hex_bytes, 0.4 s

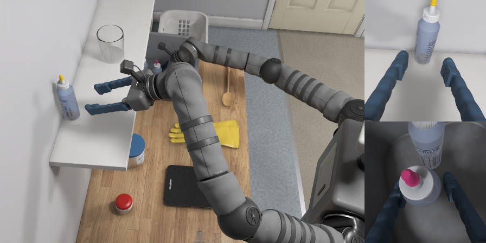R -55 1259 1180, -58 81 10, 18 0 98, 58. L -184 765 634, -87 47 16, 19 1 98, 55. Camera 1317, 4 80 60, 100 -5 0

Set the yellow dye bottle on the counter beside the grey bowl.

7F280E50E7F37E78248937EB7FCA0582A79A7BE8E0
